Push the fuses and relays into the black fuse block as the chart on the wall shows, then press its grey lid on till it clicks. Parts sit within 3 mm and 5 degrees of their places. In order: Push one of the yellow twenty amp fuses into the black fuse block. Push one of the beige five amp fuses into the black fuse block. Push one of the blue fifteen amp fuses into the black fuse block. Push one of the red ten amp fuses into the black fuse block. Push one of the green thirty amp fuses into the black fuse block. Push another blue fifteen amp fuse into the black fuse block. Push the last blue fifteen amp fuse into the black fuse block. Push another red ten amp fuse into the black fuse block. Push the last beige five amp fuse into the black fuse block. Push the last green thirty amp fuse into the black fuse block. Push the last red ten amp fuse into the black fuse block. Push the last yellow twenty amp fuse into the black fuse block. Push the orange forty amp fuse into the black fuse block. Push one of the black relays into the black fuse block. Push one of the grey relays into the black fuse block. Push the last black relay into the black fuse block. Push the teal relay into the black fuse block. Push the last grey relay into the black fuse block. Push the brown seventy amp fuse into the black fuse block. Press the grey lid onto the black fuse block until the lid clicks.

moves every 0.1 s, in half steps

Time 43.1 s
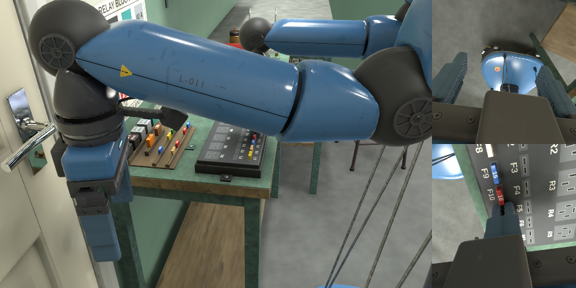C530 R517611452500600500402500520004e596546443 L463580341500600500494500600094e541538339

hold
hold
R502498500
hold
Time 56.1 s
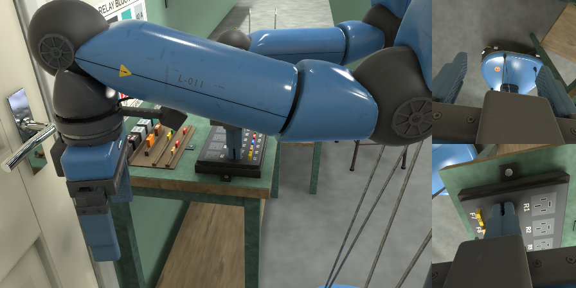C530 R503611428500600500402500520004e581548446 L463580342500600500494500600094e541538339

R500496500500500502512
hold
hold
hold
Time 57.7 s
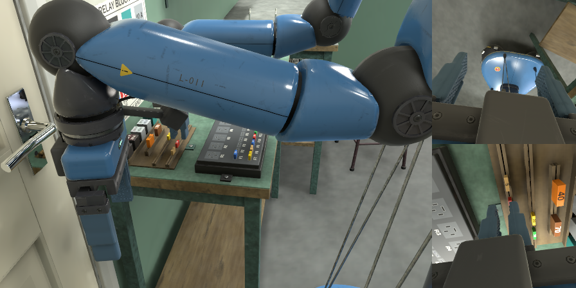C530 R470610449501600499402501520016e549544446 L463580342500600500494500600094e541538339

R493538504
R500522500
hold
hold
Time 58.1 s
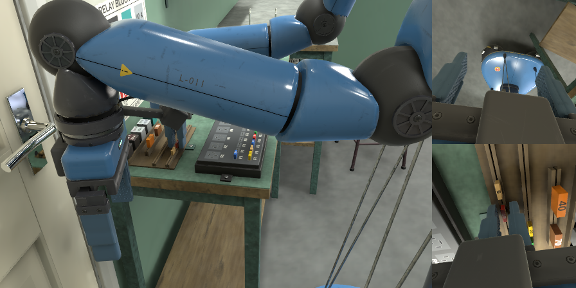C530 R469616450500600500402500520016e548543446 L463580342500600500494500600094e541538339

hold
hold
R500500498500500500484
hold
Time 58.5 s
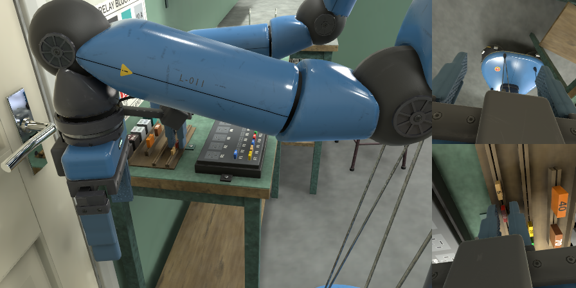C530 R469616450500600500402500520016e548543446 L463580342500600500494500600094e541538339

hold
hold
hold
hold
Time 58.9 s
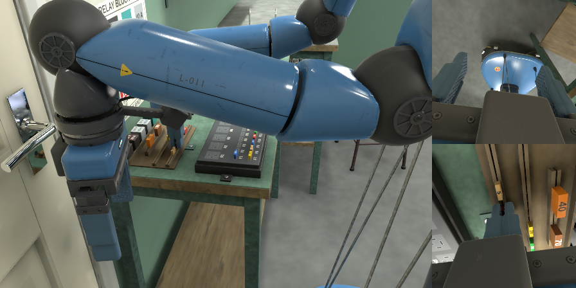C530 R469616450500600500402500520004e548543446 L463580342500600500494500600094e541538339

hold
hold
R500488500
R500470500
R517460494
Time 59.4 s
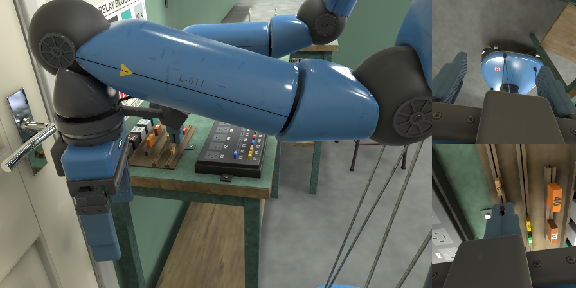C530 R469612450500600500402500520004e548543446 L463580342500600500494500600094e541538339

R549460480
R571470469
R584486464
R588496463
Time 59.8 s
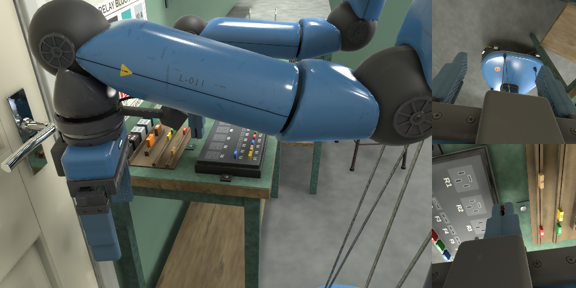C530 R485606443500600500402500520004e563547445 L463580341500600500494500600094e541538339

R588500463
R581504467
R569504472
R552506478
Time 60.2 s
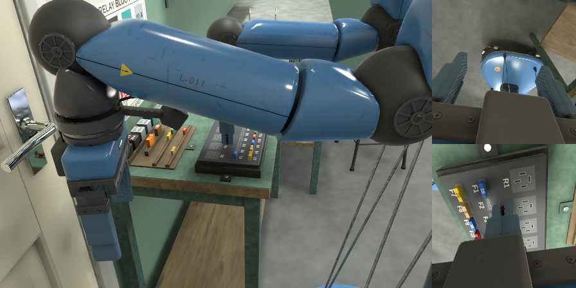C530 R501607436500600500402500520004e580548445 L463580341500600500494500600094e541538339

R536510486
R519510492
R507506496
hold
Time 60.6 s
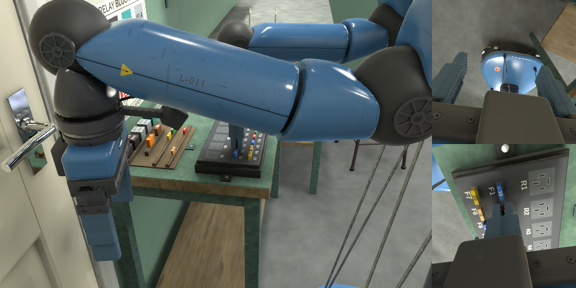C530 R505608434500600500402500520004e584548446 L463580342500600500494500600094e541538339

hold
hold
R500506500
R500512498
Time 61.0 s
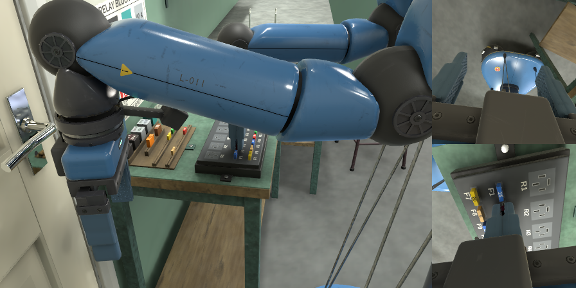C530 R505609434500600500402500520004e584548446 L463580342500600500494500600094e541538339

R500518498
R500522500
R500514502
R500500502
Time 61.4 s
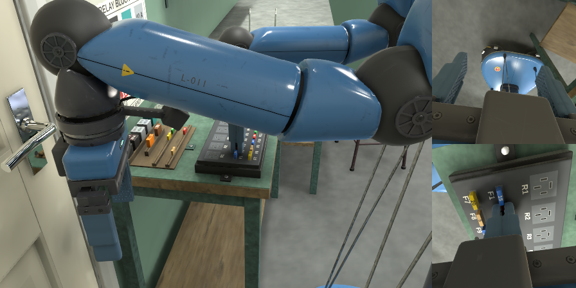C530 R505611434500600500402500520004e584548446 L463580341500600500494500600094e541538339

R500496500
hold
hold
hold
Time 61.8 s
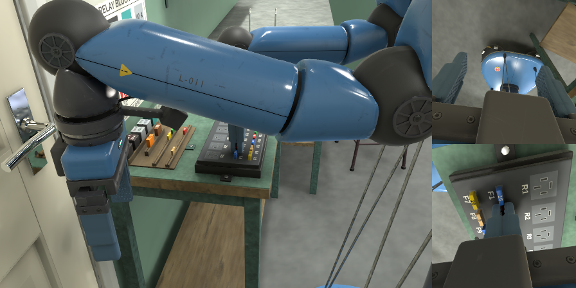C530 R505611434500600500402500520004e584548446 L463580342500600500494500600094e541538339

R500498500500500502512
hold
hold
hold
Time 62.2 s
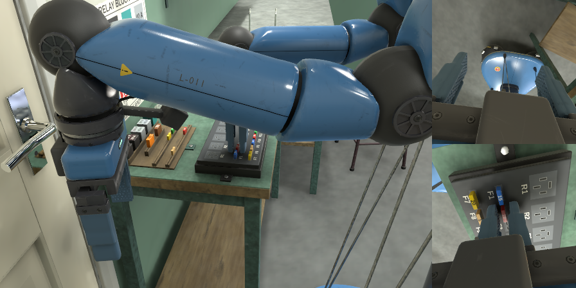C530 R505610434500600500402500520016e584548446 L463580342500600500494500600094e541538339

R500496502
R499478502
R490464502
R457472508
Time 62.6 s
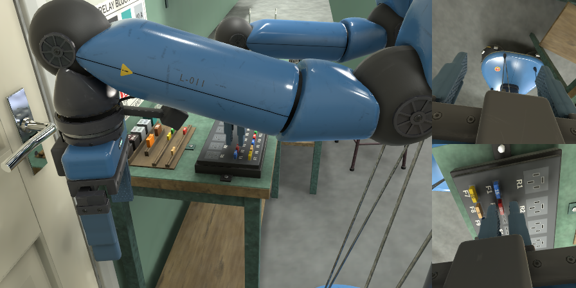C530 R503605435499600500402499520016e583548446 L463580342500600500494500600094e541538339

R421488514
R404496518
R402500519
R402504521
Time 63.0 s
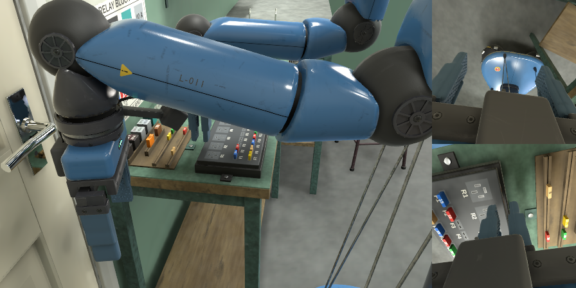C530 R482605439500600500402500520016e565547444 L463580341500600500494500600094e541538339

R408512519
R429528514
R451542509
R477542505
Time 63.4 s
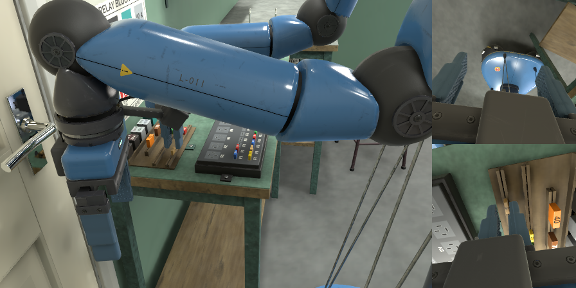C530 R468611442500600500402500520016e548543444 L463580342500600500494500600094e541538339

R494532501
R500518500
hold
R502500500
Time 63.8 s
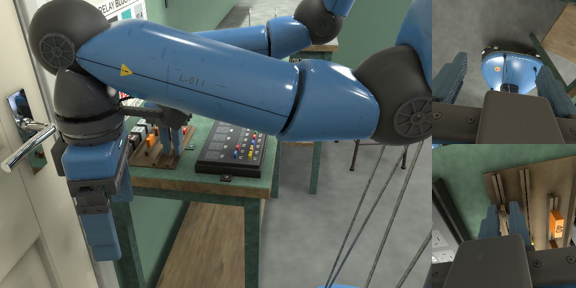C530 R467615442500600500402500520016e546543444 L463580342500600500494500600094e541538339

hold
R500500500500500500484
hold
hold
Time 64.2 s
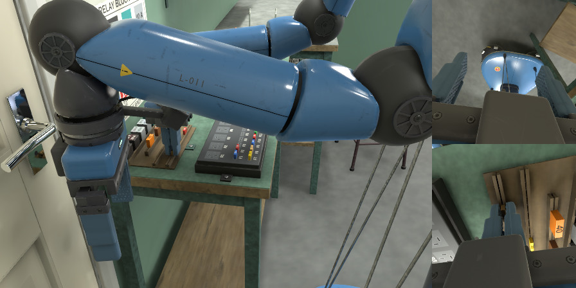C530 R467615442500600500402500520005e546543444 L463580341500600500494500600094e541538339

hold
hold
hold
R502496500
R504480499
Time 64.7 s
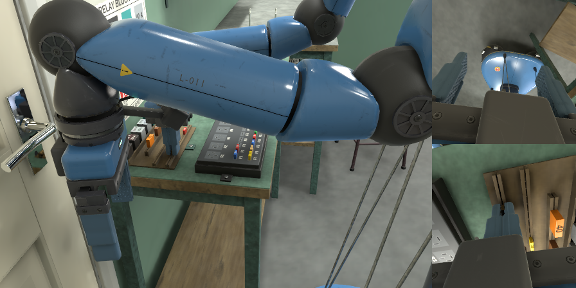C530 R467615442500600500402500520004e547543444 L463580342500600500494500600094e541538339

R510462500
R534454498
R565458497
R584472499
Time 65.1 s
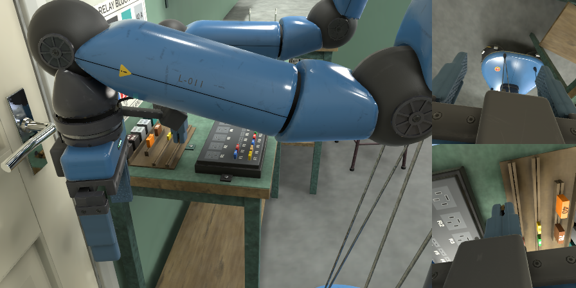C530 R475606441499600500402499520004e555545444 L463580341500600500494500600094e541538339

R594488499
R596498498
R594502497
R582506498
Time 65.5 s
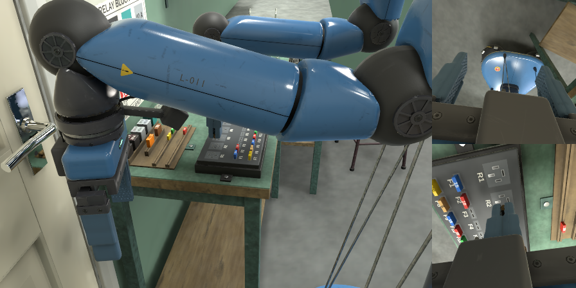C530 R495605441499600500402499520004e576548445 L463580342500600500494500600094e541538339

R567510499
R545514498
R526516498
R512510499
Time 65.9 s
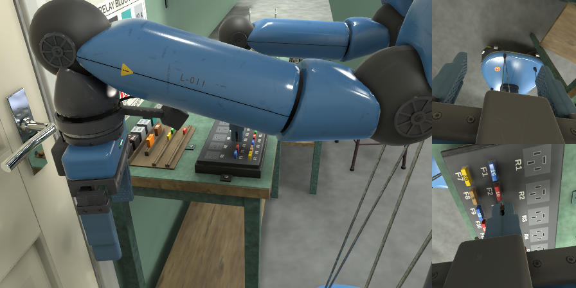C530 R506608440500600500402500520004e586548445 L463580341500600500494500600094e541538339

hold
R500500500
hold
R500502500
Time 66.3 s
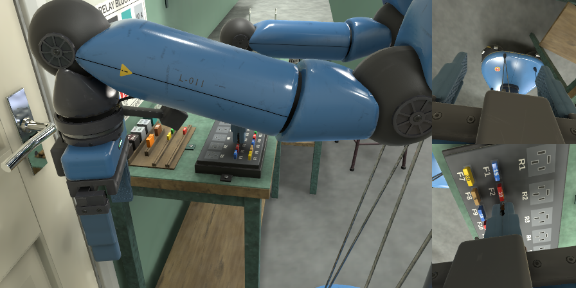C530 R506608440500600500402500520004e586548446 L463580342500600500494500600094e541538339

R500506502
R499512502
R500518500
R500520500
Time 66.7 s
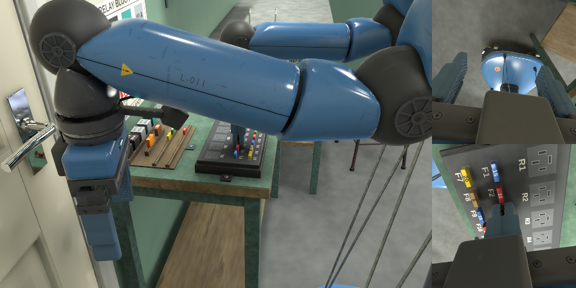C530 R506609441500600500402500520004e586547445 L463580341500600500494500600094e541538339

R500512500
R500502502
R500496502
hold
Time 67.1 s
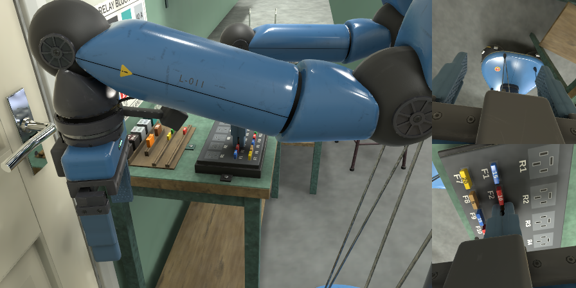C530 R506611441500600500402500520004e586548445 L463580341500600500494500600094e541538339

hold
hold
R502498500500500500500
hold
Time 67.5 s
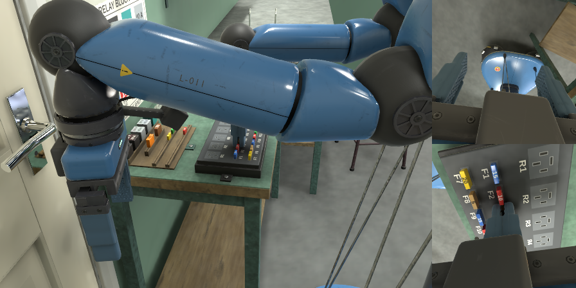C530 R506611441500600500402500520004e586548445 L463580341500600500494500600094e541538339

hold
hold
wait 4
R500500500500500500512
hold
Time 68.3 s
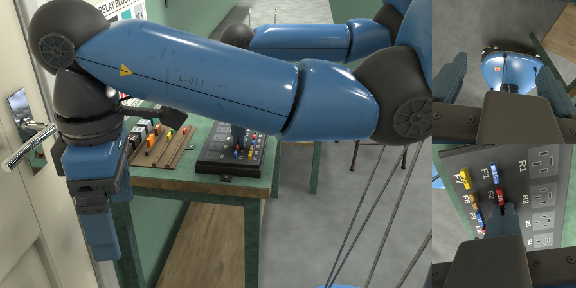C530 R506611441500600500402500520004e586548445 L463580342500600500494500600094e541538339

hold
hold
hold
hold
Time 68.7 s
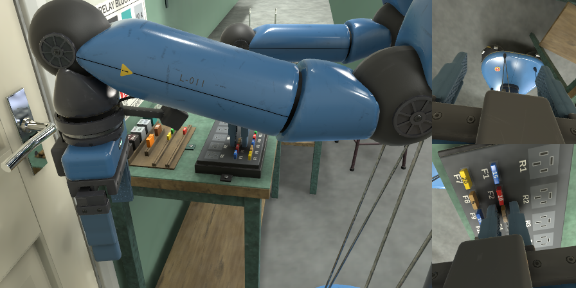C530 R506611441500600500402500520016e586548445 L463580342500600500494500600094e541538339

R500494500
R499474502
R490460509
R459472526
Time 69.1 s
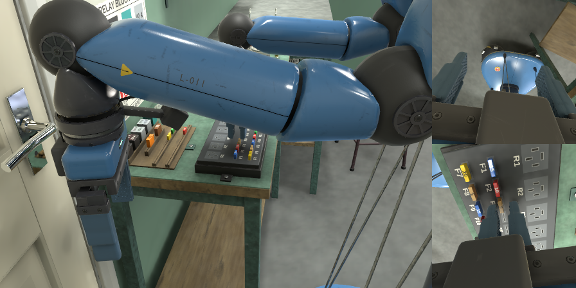C530 R504605442499600500402500520016e586548445 L463580341500600500494500600094e541538339

R428490545
R416498554
R414498555
R414498555502500500500
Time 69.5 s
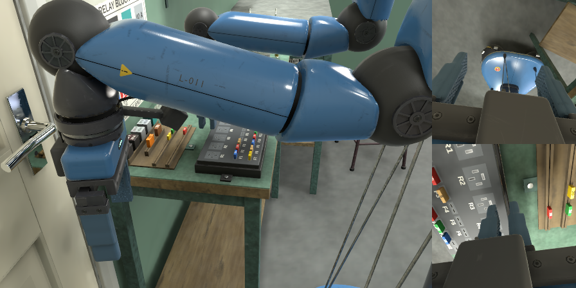C530 R486605454500600499402500520016e568548446 L463580342500600500494500600094e541538339

R416500554
R418504554
R423512551
R439530539
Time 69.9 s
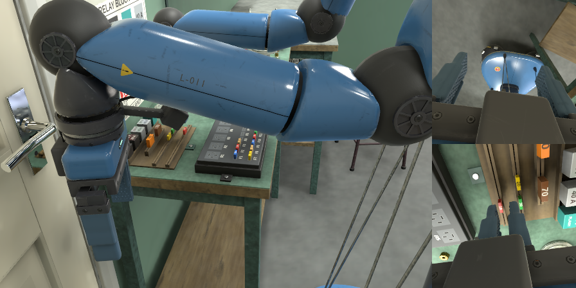C530 R468607465500600500402500520016e549543450 L463580341500600500494500600094e541538339

R459544526
R482542512
R496532501
R501516498
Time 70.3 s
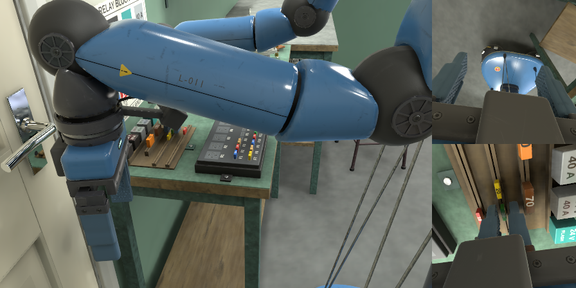C530 R464615468500600500402500520016e541541452 L463580342500600500494500600094e541538339

hold
R502500500
hold
R500500500500500500484
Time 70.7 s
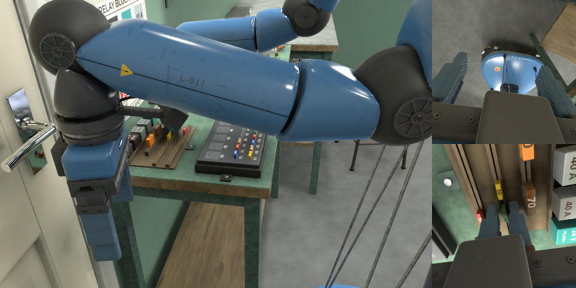C530 R465615468500600500402500520016e542541452 L463580341500600500494500600094e541538339

hold
hold
hold
hold
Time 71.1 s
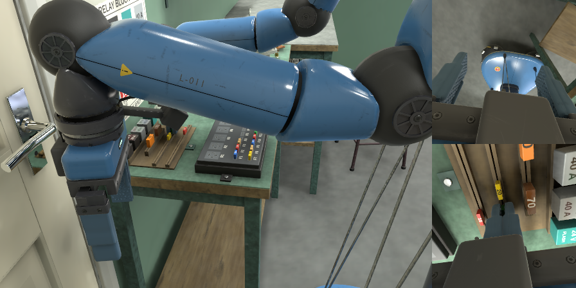C530 R465615468500600500402500520004e542541452 L463580341500600500494500600094e541538339

hold
R502496500
R504474499
R515456492
